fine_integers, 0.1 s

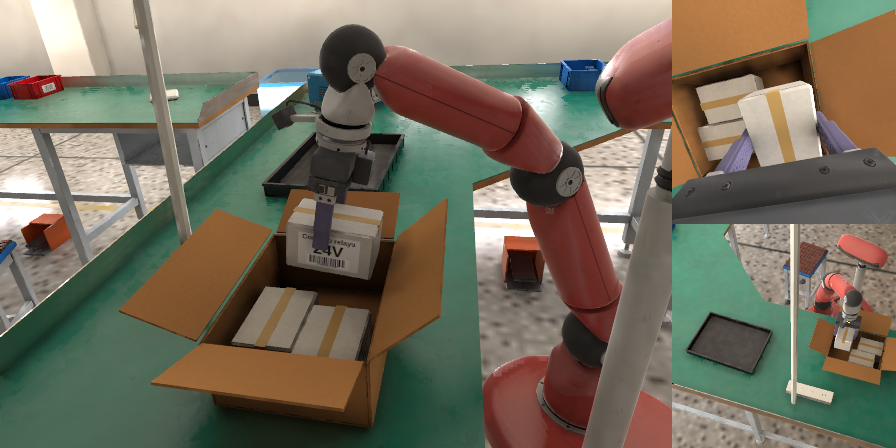R 228 453 156, 14 14 -98, 70 -71 -1, 79. Camera -290 742 475, 76 -44 -47, -53 -84 -7
22824,45259,15585,-28208,-11519,-2831,7885

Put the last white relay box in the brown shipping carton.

22905,45314,12888,-28631,-11408,-2242,6192
